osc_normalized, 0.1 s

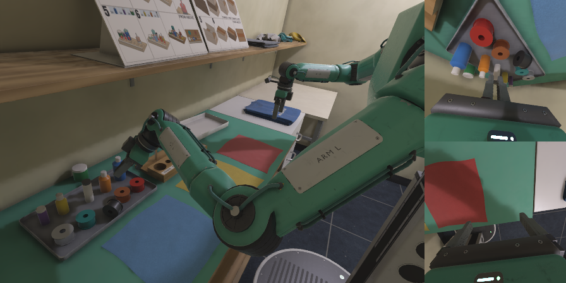R 446 -367 163, 0 0 -100, 0 -100 0, 110. L 725 372 108, 50 40 -77, -62 79 1, 9. Base. Camera 237 743 546, 39 -79 -48, -86 -49 10

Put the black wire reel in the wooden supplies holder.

[0.000, 0.000, 0.000, 0.000, 0.000, 0.000, -1.00, 0.000, 0.004, 0.001, 0.003, 0.004, -0.002, 0.89, 0.000, 0.000, 0.000]
